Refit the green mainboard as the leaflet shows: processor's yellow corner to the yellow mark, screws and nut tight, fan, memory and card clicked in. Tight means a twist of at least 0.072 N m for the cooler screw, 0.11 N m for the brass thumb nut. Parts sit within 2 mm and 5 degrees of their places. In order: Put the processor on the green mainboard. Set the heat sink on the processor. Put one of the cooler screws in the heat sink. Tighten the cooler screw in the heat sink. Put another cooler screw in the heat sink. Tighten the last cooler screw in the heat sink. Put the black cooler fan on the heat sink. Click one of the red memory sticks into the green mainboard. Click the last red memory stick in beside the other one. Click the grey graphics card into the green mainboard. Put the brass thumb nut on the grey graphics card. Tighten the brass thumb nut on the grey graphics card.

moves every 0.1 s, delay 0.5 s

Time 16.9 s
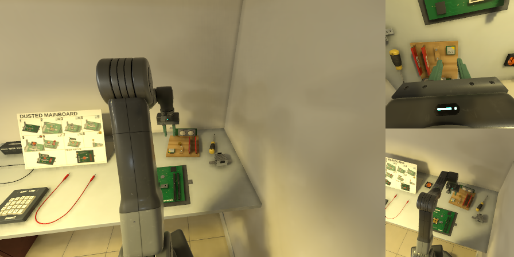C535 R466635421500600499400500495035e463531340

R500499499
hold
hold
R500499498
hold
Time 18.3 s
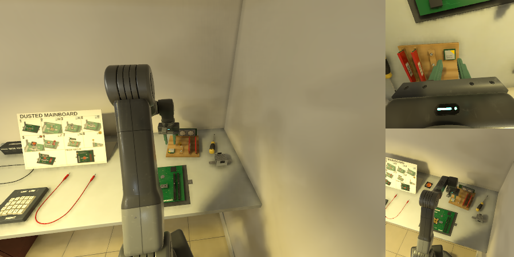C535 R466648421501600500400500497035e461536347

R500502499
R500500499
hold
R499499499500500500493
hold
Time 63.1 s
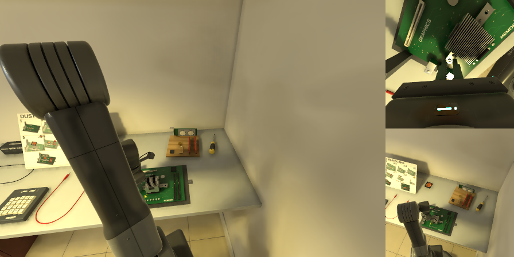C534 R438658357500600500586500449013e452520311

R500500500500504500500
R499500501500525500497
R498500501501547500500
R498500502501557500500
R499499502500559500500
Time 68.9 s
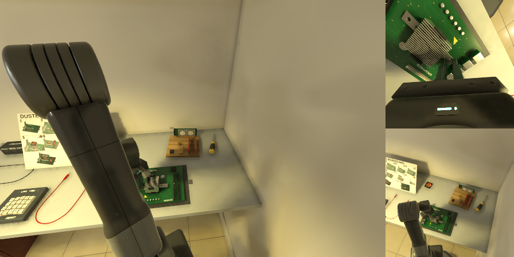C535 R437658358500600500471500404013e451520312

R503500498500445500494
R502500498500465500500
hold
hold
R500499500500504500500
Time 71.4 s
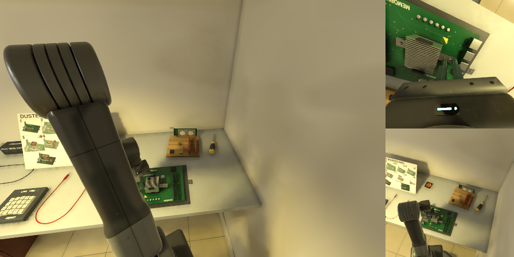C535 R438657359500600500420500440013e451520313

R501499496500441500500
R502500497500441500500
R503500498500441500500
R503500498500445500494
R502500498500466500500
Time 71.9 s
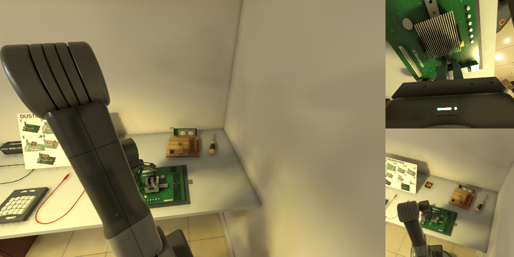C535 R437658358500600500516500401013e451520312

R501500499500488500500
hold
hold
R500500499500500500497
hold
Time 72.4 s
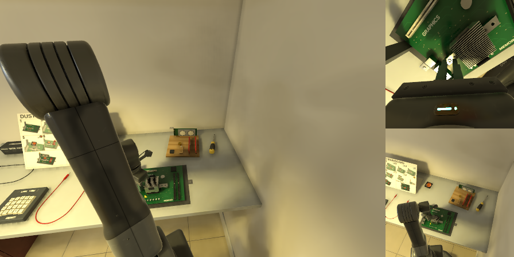C535 R438658357500600500593500464012e452520311

hold
R499500500500525500500
R498500501500550500500
R498500502500558501500
R498499502500559501500
R499499503500560500500
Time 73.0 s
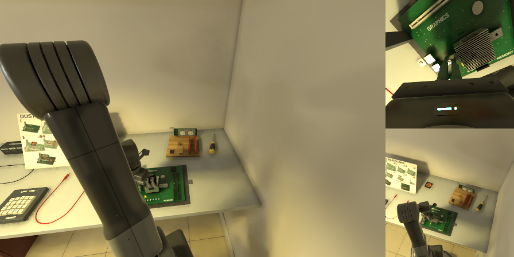C535 R438658356500600500595500468008e452520311

R500500503500559500500
R500499503500559500500
R501499503500559500500
R502499503500559500500
R502499502500555500505
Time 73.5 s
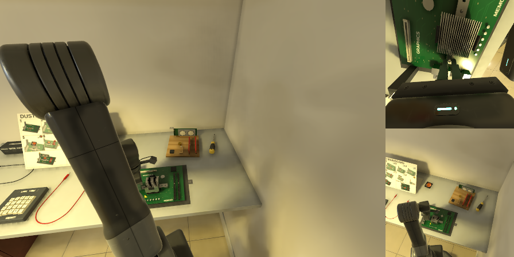C535 R437658358500600500521500402008e451520312

R501499501500534500500
R501499500500512500500
hold
R500500500500496500500
R499500499500475500500
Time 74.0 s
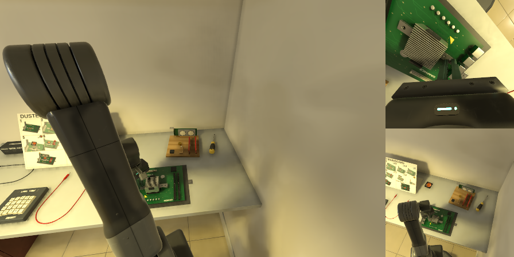C535 R438658359500600500423500436008e451520313

R498500497500453500500
R499500496500443500500
R499500496500441500500
R500499496500441500500
R500499497500441500500
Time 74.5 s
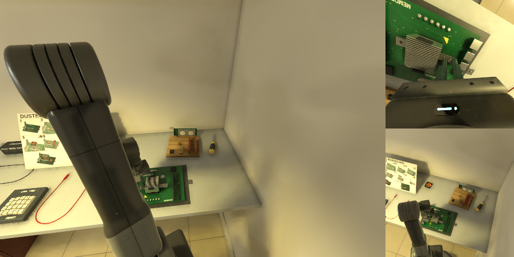C535 R438658359500600500426500433013e451520313

R501500497500441500500
R502500497500441500500
R503500497500441500500
R503500497500445500487
R502499498500466500500
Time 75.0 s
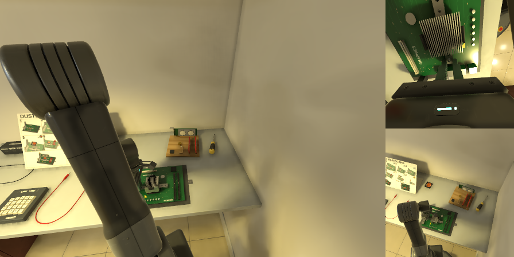C535 R437657358500600500526500404013e451520311

R501500499500488500500
hold
R500500500500504500500
R500500501500523500500
R499500502500542500500
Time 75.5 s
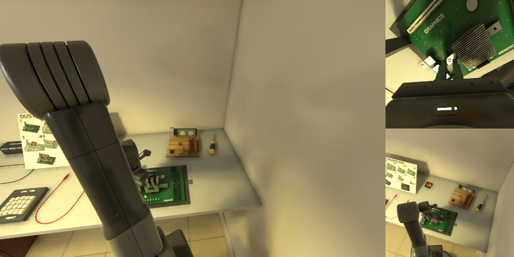C535 R438658356500600500594500466009e452520311

R500500503500552500500
R500500503500554500500
R501500503501554500500
R502500503501554500500
R503500502500554500500
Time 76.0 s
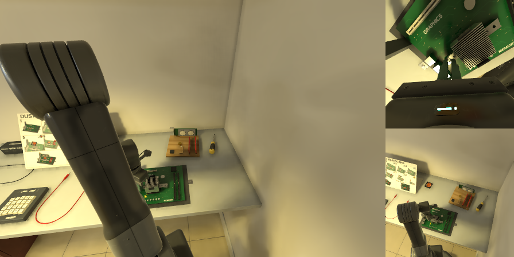C534 R438657357500600500579500439008e452520311

R503500501499554499500
R504500501499555499500
R504500500500551499500
R503500499500532500500
R502500499500512500500
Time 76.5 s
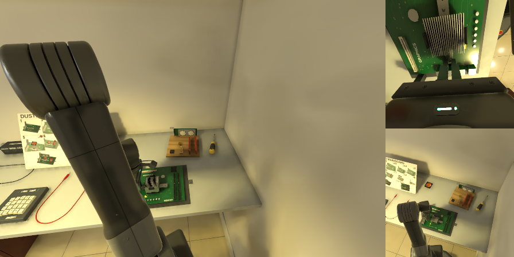C535 R438657358499600500491500400007e452520312

hold
hold
R501500499500500499510
R501500499500500499505
hold
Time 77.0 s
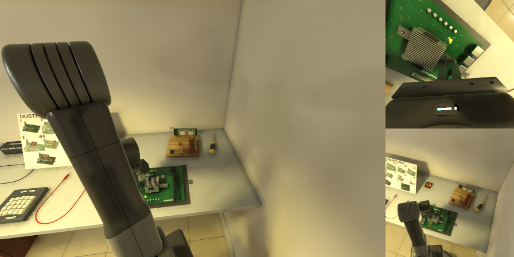C535 R438657359499600500430500429008e452520312

hold
hold
hold
R500500499500496500500
R499497499500475500500
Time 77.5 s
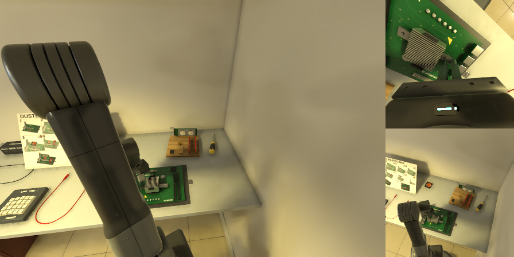C535 R438657359500600500430500429008e452520312

R498495499500453500500
R498496498500443500500
R499498498500441500500
R501499497500441500500
R501500497500445500487
R501500498500466500500
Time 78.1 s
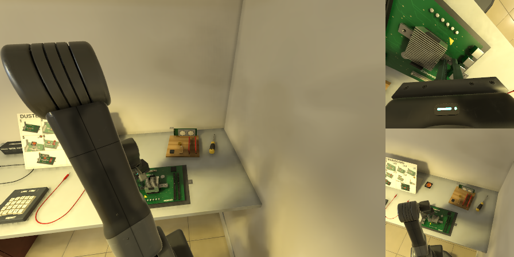C535 R438657358500600500450500413013e452520311

R501500499500488500500
hold
R500500500
R500501500
R500503500
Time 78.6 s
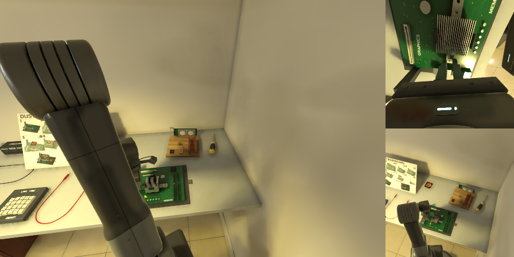C535 R438656357500600500550500413011e452519310

R501505500
R501508500
R501511500
R501515500499504500500
R500516501499525500500
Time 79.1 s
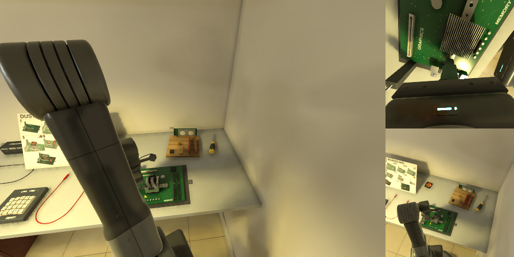C535 R438657357500600500553500415000e452519310

R500518502499547500500
R500518502499558500500
R500518502499560500500
R501518502500561500500
R501518502500557500500
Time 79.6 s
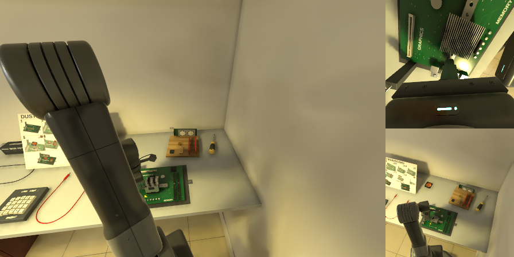C534 R437657358500600501547501412000e451520312

R500518502500536501500
R500518502
R500518502500503500500
hold
hold
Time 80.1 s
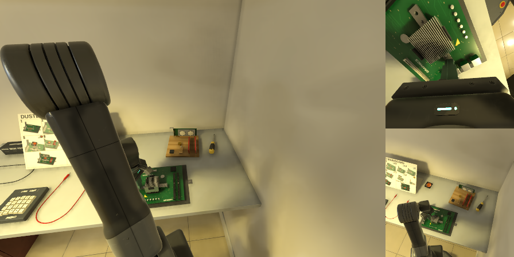C534 R438657359501600500446501416000e451520313

R500508501
R500497502
R500482503
R501468506501501500517
R503468523500505500500
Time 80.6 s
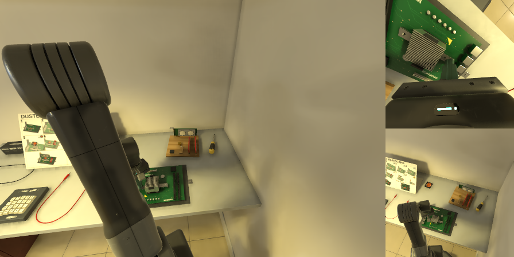C534 R438657360500600500430500428000e451520313

R506477543500509500500
R510487557500513500500
R515492560500516500500
R521496560500518500500
R526498558501520500500
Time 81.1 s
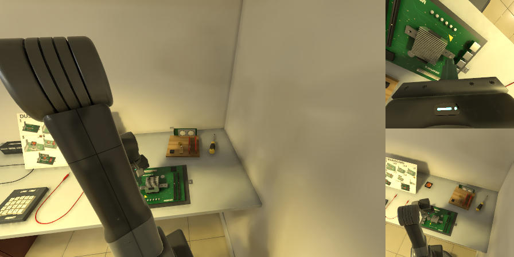C534 R438647361500600500429500430000e457517306

R532500556501521500500
R537501552501521500500
R542502548500520499500
R545504544500518499500
R547508540501516500500
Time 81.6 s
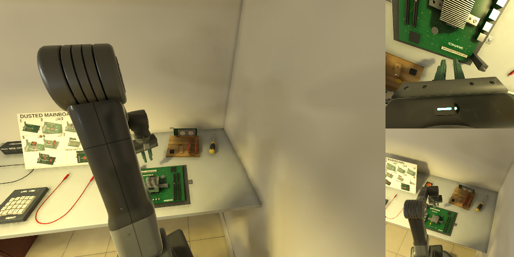C535 R446642392500600499412500453017e457524325

R546512534501513500500
R535516522501509499500
R521518511501505499500
R508511504
hold
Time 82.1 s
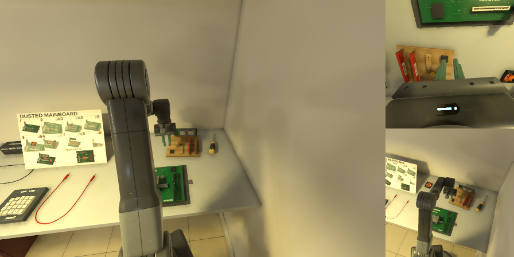C535 R468643419500600499401500488017e464534345

hold
hold
hold
hold
hold
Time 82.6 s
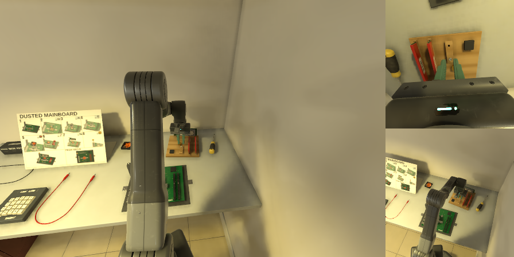C535 R481650429500600500400500500017e468540353

R499499498
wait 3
R500507499
R500514499
R500517499
R499515498
R499510498
R500506499
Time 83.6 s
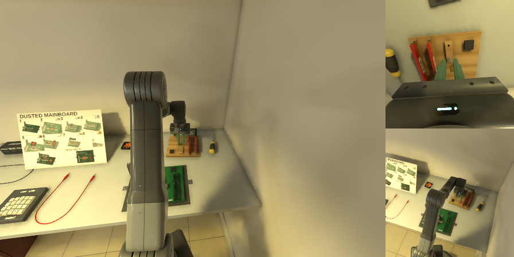C535 R481651429500600500400500499017e468540353

R500503499
hold
R499500499
R500500499500500500483
hold
